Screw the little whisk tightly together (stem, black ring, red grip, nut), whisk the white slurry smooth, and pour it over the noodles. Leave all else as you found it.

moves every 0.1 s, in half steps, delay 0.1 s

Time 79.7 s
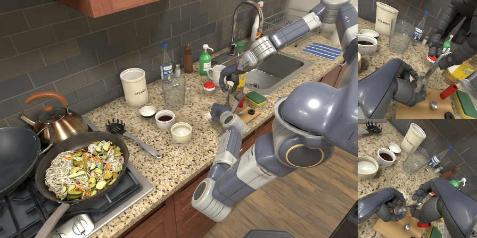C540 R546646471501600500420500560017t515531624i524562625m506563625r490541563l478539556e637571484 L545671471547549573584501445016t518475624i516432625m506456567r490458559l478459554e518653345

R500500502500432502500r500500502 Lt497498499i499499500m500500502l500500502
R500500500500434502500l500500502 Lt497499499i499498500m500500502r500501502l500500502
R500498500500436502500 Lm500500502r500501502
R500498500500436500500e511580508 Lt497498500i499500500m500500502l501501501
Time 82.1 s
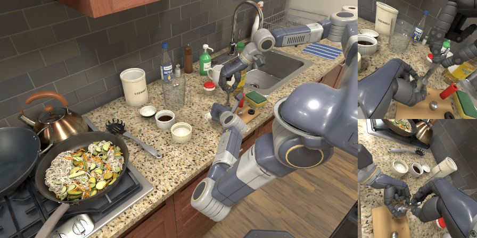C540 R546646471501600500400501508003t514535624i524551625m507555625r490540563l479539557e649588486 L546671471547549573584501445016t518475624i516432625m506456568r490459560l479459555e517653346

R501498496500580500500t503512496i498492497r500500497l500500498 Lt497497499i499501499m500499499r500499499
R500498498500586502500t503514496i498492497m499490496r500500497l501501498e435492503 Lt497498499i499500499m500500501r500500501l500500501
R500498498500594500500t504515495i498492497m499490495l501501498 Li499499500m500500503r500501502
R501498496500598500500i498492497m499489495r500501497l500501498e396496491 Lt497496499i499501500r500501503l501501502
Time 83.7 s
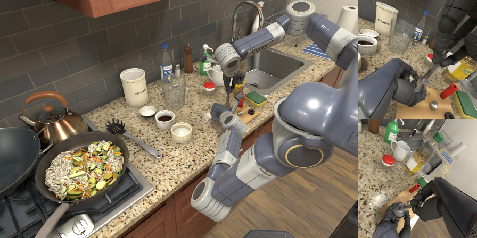C540 R546646471500600500547500588000t513539623i524548625m505552625r490543556l478542551e602576476 L545671471547549573584500445016t518475624i516432625m506456566r490458559l479459553e517653346

R502498500 Lt497497500i499501500
Lm500500501
Li499500500l500500499
Lt497498499
Lt497499499i499499500l501500500
Lm500500501r500500501l501500501
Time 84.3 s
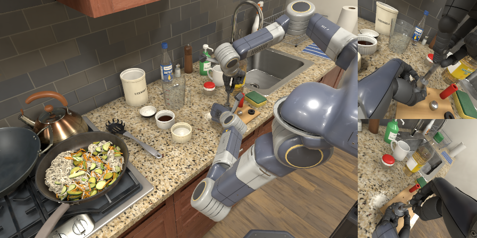C540 R546646471500600500547500588000t514540623i525549625m505553626r490543556l478542551e602576476 L545671471548549573584500445016t518475624i516431625m506456570r490459562l478460555e517653346

Rt502500500i500502501m501501499r500499502l500499501e500490498
Rt501483502i501518503m501518501r500499503l501499504 Lt497496500i499502500
Rt501471501i500530501m501530500r500498508l501498507e497490495 Lt498493499i500505499m500500498r500500498l500500499
Rt500472501i500528499r500499505l500499504 Lt498492499i500506499m500500497r500500497l500500498
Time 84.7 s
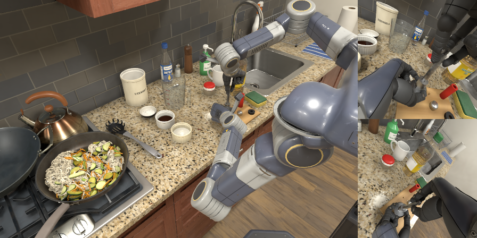C540 R546646471500600500547500588015t515531625i525559628m506564626r490542559l479541554e602574475 L545671471548549573584500445016t518475624i516432625m506456570r490459563l479460556e518653346

Ri498516497m500515499 Lt498494499i500503499m500500497
Ri499510497r500500502l500500502 Lt497496499i499502499m500500497r500499498l500499498
Ri499505499 Lt497497499i499500500m500500499l500499499
Rr500500502 Lt497498499m500500501r499500500l500500501
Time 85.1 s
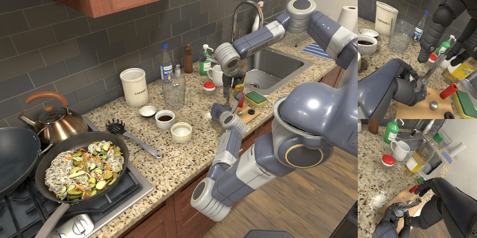C540 R546646471500600500547500588061t515508625i524583625m506585626r490541564l478540558e602573475 L545671471548549573584500445016t518475624i516431625m506456566r490459560l479460554e517653346

Lm500500502r499500502
R500498500r500499501l501499501 Li499501500
R500486500e497484493 Lt497496500i499502500
R504472499r500499501e505472495 Lt497495499r500500499
R514462502500496500500e518472501 Lm500500499l501500499
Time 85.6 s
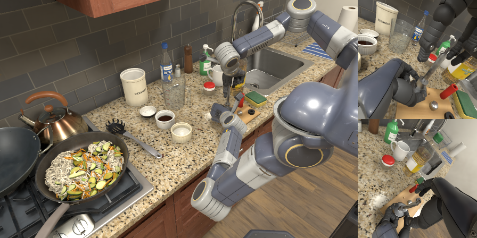C540 R546645471500600500547500588062t515508625i524585625m506585626r490541566l479539560e602572474 L545671471547549573584500445016t518475624i516432625m506456568r490459561l478460555e518653346

R529466506500490500500e533474509 Lt497497499i499500499
R549502511500482500500e548488519 Lt497498500i499500500m500500501l501500500
R565546515500478500500e559504527 Lt497499500i499499500r500500501l500500501
R573568514500476500500 Lt497496499i499502500
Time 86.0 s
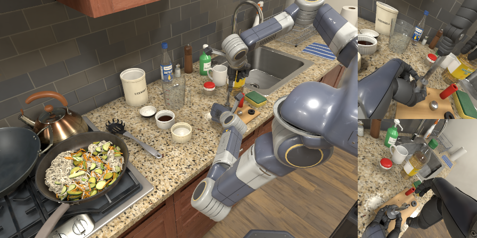C540 R552640472500600501540500592062t515508625i524585625m506585626r490540566l479539560e609567477 L546671471548549573584500445016t518475624i516431625m506456568r490459560l479460554e518653346

R573570514500476500500 Lt497497499i499501500
R566572517500474500500e567534528 Lt497498500i499500500
R559572523500472500500e564534521 Lt497499500i499499500m500500501r500500501
R549570527500472498500e556526516 Ll501500501
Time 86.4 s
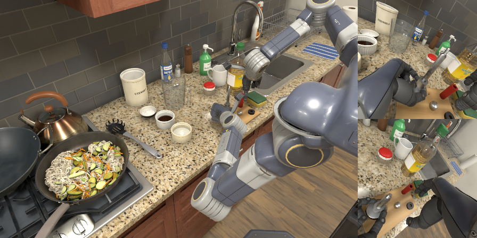C540 R567656476500600500522500598062t515508625i524585625m506585626r490540566l479539560e623572483 L545671471547549573584501445016t518475624i516432625m506456569r490459561l478460555e517653346

R538564530500472498500e547520511 Lm500500502r500500501
R529556524500476500500e539518508 Lt497500500i499498500r500501502l501500502
R523548519500482500500e526518504 Lm500500502
R515538510e512518504
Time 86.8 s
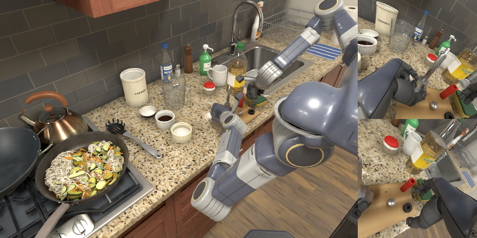C540 R576670482500600500501500600062t515508625i524585625m506585626r490540566l479539560e634577485 L546671471548549573584500445016t518475625i516431625m506456571r490459563l479460557e517653346

R506528503500498500500e501516504 Lt497499499i499499500
R500516498 Lt497498499i499501500
Lt497496499i499502500m500500498r500499499l500500499
Lt498493499i500505499m500500497r500499498l500500498
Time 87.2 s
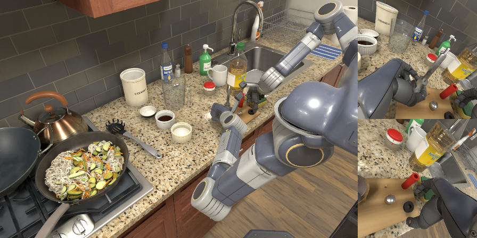C540 R578677484500600500497500600062t515508625i524585625m506585626r490540566l479539560e635580486 L546671471548549573584500445016t518475624i516431625m506456572r490460564l479460558e518653346

Lt498489498i500508498m500500497r500500497
R500500500t500501500i500497500m500496500 Lt498491498i500506499m500500497r500500497l500500498
R500506500t500503500i500495500m500495500 Lt498493498i500505499m500500497r500500497l501499498
R502512500i500495500m500495500 Lt498495499i500503500m500500497l501499498
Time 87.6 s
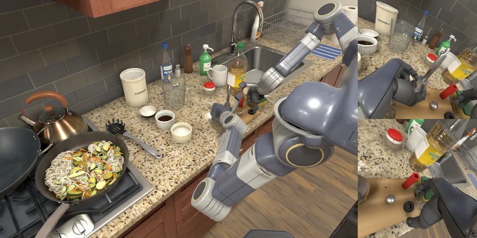C540 R578677484500600500497500600061t515508625i524584625m506584626r490540566l479539560e635580486 L546671471547549573584500445016t518475624i516431625m506456568r490459561l479460555e518653346

R502514500i500495500m500495500 Lt497497500i499502500r500499498l500499498
R502514500t500503500i500495500m500494500 Li499501500m500500501r500499500l500500499
R500514500i500495500m500494500 Lt497498500i499500500r500500501l500501501
R500514500t500504500i500495500m500494500 Li499499500m500500503r500500502l500501502
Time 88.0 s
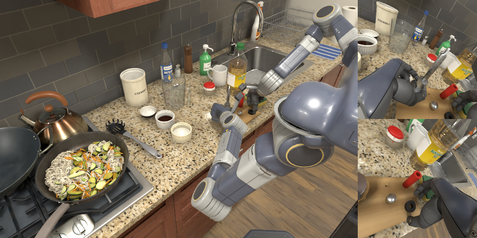C540 R579680484500600500497500600051t515511625i524578625m506577626r490540566l479539560e635583486 L545671471547549573584500445016t518475625i516432625m506456566r490459559l478459553e518653346

R500514500t500504500i500495500m500494500 Lt497499499m500500503r500500503l500501503
R500516498t500504500i500495500m500494500 Li499498500m500500503r500500503
R500514498t500505500i500495500m500494500 Lt497500500l501500502
R500512498t500506500i500495500m500494500e502520500 Lm500500502r500501502
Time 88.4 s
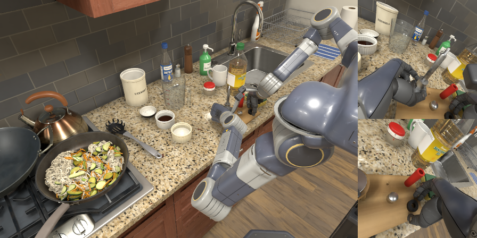C540 R578683484500600500497500600040t515516625i524571625m506569626r490540566l479539560e634586486 L545671471547549573584500445016t518475624i516431625m506456570r490459562l478460556e518653346

Rt500506500i500495500m500494500e508518501 Lt497496499i499502499m500500501r500501500
R502502500t500507500i500495500m500494500e516518502 Lm500500499r500500498l500500499
Rt500507499i500495500m500494499 Li499502500m500500497l500500498
Rt500502499i500495500m500500499 Lt498493498i500505499r500499498
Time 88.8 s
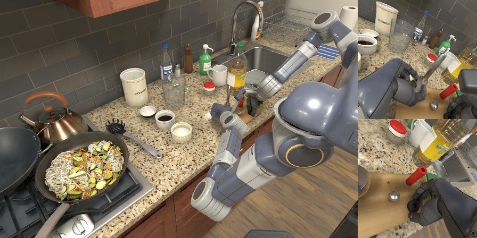C540 R578685484500600500497500600028t515520625i524565625m506563626r490540566l479539560e636589486 L546671471548549573584500445016t518475624i516431625m506456571r490460563l479460557e518653346

R500502498t500505499i500499500m500498499 Lt498489497i500509498m500500497r500500497l500499498
Rt500511498i499497499m500495498r500500499l500500499 Lt498489498m500500497l500499498
Rt501518496i499495498m500491497r500500497l500500497 Lm500500497r500500497l500499498
Rt502522495i499492497m499490496l501500497 Lm500500497l500499498
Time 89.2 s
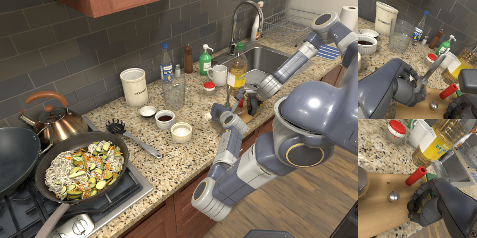C540 R578685484500600500497500600026t515521625i524563626m506562626r490540566l479539560e636590486 L546671471547549573584500445016t518475624i516431625m506456567r490459559l478459554e518653346

R500498498r500500497 Lt498491498i500507499m500499498r499499498l500499498
R500478498i499492497r500500497l501501497 Lt498493498i500505499m500499498
R498452498t501519495i498490497 Lt498495499i500503500m500499500r500498499
R487428492r500500497l500500498e499456496 Lt497497499i499502500m500500501r500499501l501501501
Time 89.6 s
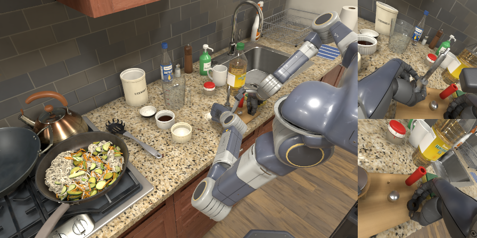C540 R578683484500600500497500600023t515524624i524564625m505561625r490540562l479539556e637589486 L546671471548549573584500445016t518475624i516432625m506455564r490458557l478458552e518653346

R472414484502502500500r500500497l500500498e486448496 Li499501500m500501503r500500502l501501502
R463406477500504500500e477448493 Lt497498500i499500500m500501504r500501503l501501503
R459404474500504500500e473450490 Lt497499500i499499500m500501504r500501503l500501503
R459404476r500501498l500501498e475454488 Lm500500503r500501503
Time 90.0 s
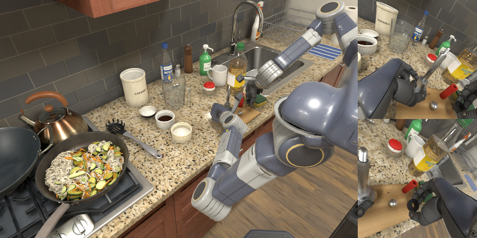C540 R573665481500600500499500600023t515524624i524564625m505561625r490540559l479540553e635578485 L545671471547549573584501445016t518475624i516432625m506456566r490458559l479459553e518653346

R459404478e476454486 Lm500500503r500501503l500501502
R456406480e475468488 Lt497500500i499498500
R454410481500498500500r499502499l500501499e477490495 Lm500500502r500500502l501500502
R446432480498496500500
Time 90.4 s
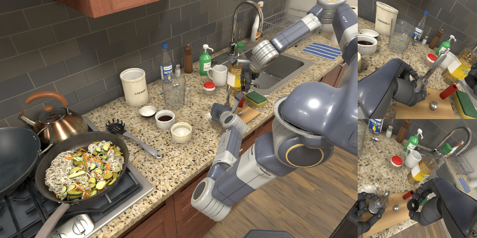C540 R564644476500600501499499600023t515524624i524564625m505561625r491541557l479540551e630569483 L546671471547549573584500445016t518475624i516431625m506457570r490459562l478461556e518653346

R438458481 Lt497497499i499501500
R440482483500498500500 Lt497496499i499503500m500500499r500500499l500500499
R449498487 Lt498495499m500500497r500500497l500500498
R469510494 Ll500500498
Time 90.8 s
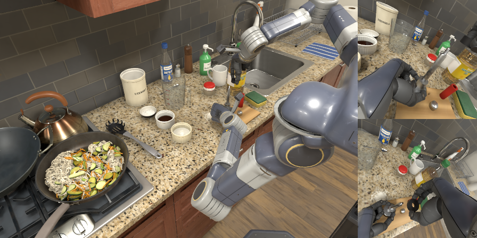C540 R551633472500600500497500600023t515524624i524564625m505561625r490542556l478541551e620569481 L546671471548549573584500445016t518475624i516431625m506456571r490459563l479460557e518653346

R488516496 Lt497496499i499501499m500500497r500499498l500499498
R498512498 Lt497497500i499500500m500500499
Lt497498500i499499500m500500501
Lt497497499i499501500r500500501l501501501
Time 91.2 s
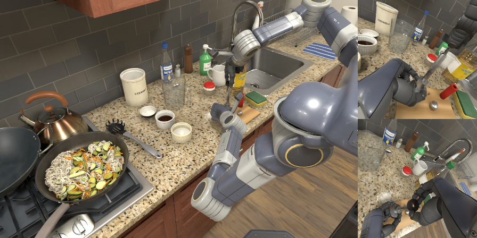C540 R547636471500600500497500600023t515524624i524564625m505561625r490542556l478541551e615571480 L546671471547549573584500445016t518475624i516431625m507456568r490458560l478459555e518653346

Rt500518496i498489497r500501500 Lt497498499i499500500
R502500500 Lt497499499i499499500m500500501r500501502
R503500505e502494498 Lm500500502l500500501
R505502509 Lt497497500i499501500
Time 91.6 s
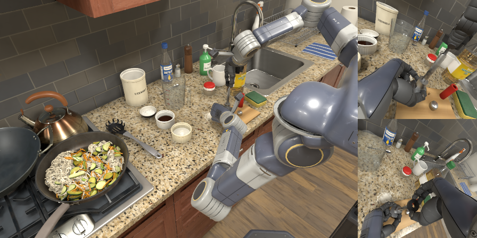C540 R547636471500600500497500600023t515524625i524563625m505561625r490543556l478541551e615571480 L546671471547549573584501445016t518475624i516431625m506457569r490459562l479460556e518653346

Lt498493499i500504499m500500499r500500499
Lt498490498i500508498m500500497r500500497l500499498
Lt498492498i500506499
Lt498494498i500504499m500500497r500500497l501499498
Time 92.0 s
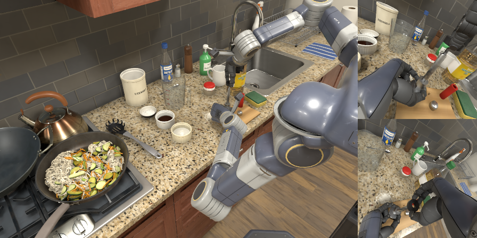C540 R547636473500600500497500600023t514524625i524563625m505561625r490543556l478541551e616570480 L546671471548549573584500445016t518475624i516431625m506456568r490459561l478460555e518653346

Lt498495499i500503500m500500497r499499498l500499498
Lt497496499m500499498l500500499
Lt497494499i499504499
Lt497495499i499503499r500499500
Lt497497500i499501500m500500501
R500502500i498489496m501492497 Lm500500502r500500501l501500501
R500506500 Lt497496499
R500506500 Lt497497499i499500500m500500502r500501502
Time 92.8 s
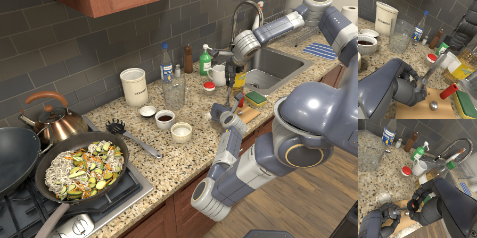C540 R547636473500600500497500600023t514523625i524563625m506561625r490543556l478541551e616570480 L545671471547549573584500445016t518475625i516432625m506456566r490458559l478459554e517653346

R502506498 Lt497498500l500501501
R502508498 Lt497499500i499499500m500501502r500500502l500501502
R500512498t502520495i498490497 Lm500501502r500500502
R500514500 Li499498500m500500502r500500502l501500502
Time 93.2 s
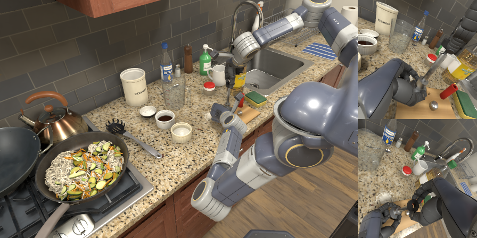C540 R547638473500600500497500600023t514523625i524563625m507561625r490543556l478541551e616571480 L545671471547549573584500445016t518475625i516432625m506456568r490459561l478460555e518653346

R502516500 Lt497500500m500500502r500501502
R502518500 Lm500500502
R502520498 Lr500500501l500501501
R500530498 Lm500500501r500500501
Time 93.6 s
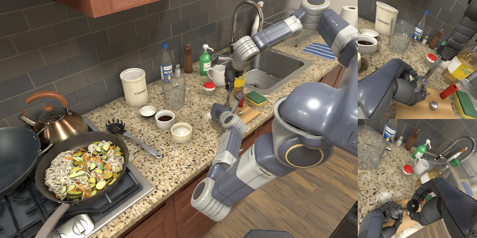C540 R547642473500600500497500600024t514523625i524563625m507561626r490543556l478541551e615573481 L545671471548549573584500445016t518475625i516431625m506457571r490460563l479460557e517653346

R500542500e490518501 Lm500500501
R500548500e490520501 Lr500500501
R502550500t503519495m499492497e490524501
R502548500
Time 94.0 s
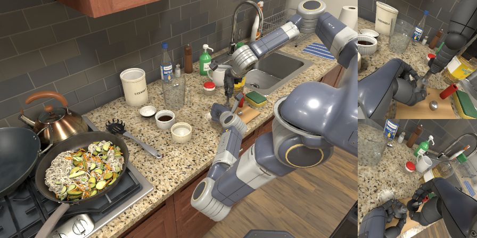C540 R547650473500600500497500600024t514523625i524563625m507561626r490543556l478541551e614577481 L545671471548549573584500445016t518475625i516431625m506457572r490460564l479461558e517653346

R500544500 Ll500500501
R500534498 Lm500500501
R502520498
R502508500
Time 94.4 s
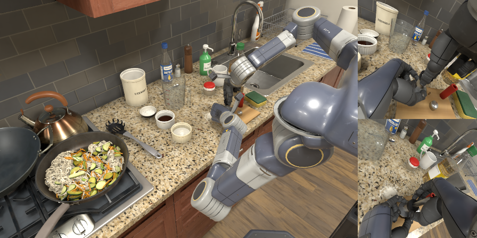C540 R547660473500600500497500600023t515523625i524563625m506560626r490543556l478541551e612583481 L545671471548549573584500445016t518475625i516431625m506457573r490460565l478461559e517653346

hold
hold
Rt501511498i499494498m500496499
Rt500501500i500499500m500499500
Rt500499500i500501500m500501500
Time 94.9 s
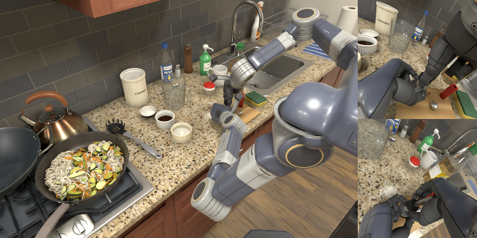C540 R547661473500600500497500600024t516523625i524563625m506560626r490543556l478541551e612584481 L545671471548549573584500445016t518475625i516431625m506457573r490460565l478461559e517653346

Rt500498500i500503500m500503500
Rt500497500i500504500m500504500
Rt500494500i500508500m500511500r500499502l500499501
Rt500488500i500515500m500518500r500498503l500499503
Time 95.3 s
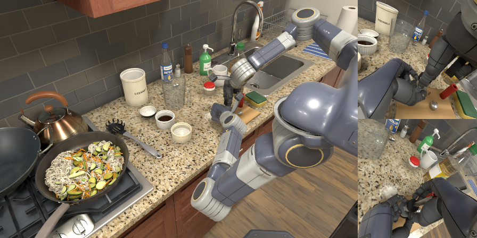C540 R547661473500600500497500600030t516520625i524566626m506563626r490543556l478541551e612584481 L545671471548549573584500445016t518475625i516431625m506457573r490460565l478461559e517653346

Rt500492500r500497504l501498507
Rt500497499r500499506
Rl500500503
Rr500500504l500500502
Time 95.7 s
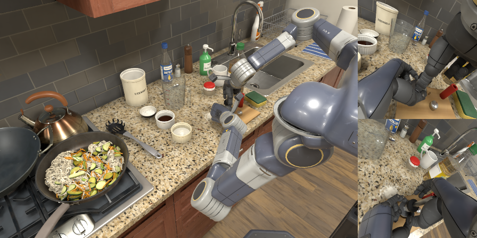C540 R547661473500600500497500600055t515511625i524581626m506581626r490540561l479539557e612584481 L545671471548549573584500445016t518475625i516431625m506457573r490460565l478461559e517653346

Rt499501500l500500502
R500492498r500500502
R500476498
R500454500e506474499
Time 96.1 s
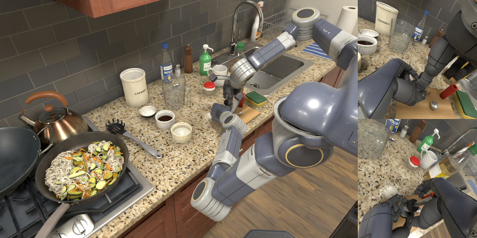C540 R547660473500600500497500600054t515512624i524581626m506581626r490540565l478539559e612583481 L545671471548549573584500445016t518475625i516431625m506457573r490460565l478461559e517653346

R502432500e510458497
R504414501e515454496
R506404503e521448495
R520430515500502498500
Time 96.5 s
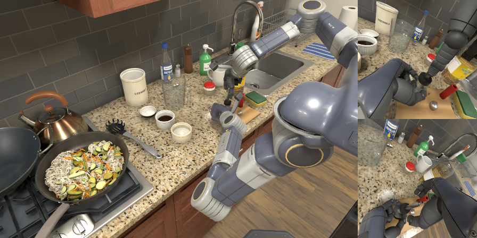C540 R547646473500600500497500600054t515512624i524581626m506581626r490541566l478539559e615575481 L545671471548549573584500445016t518475625i516431625m506457573r490460565l478461559e518653346

R545492537501506496500
R559544555501510496500
R558566561499514496500e542526514
R550568560499514496500e535526511
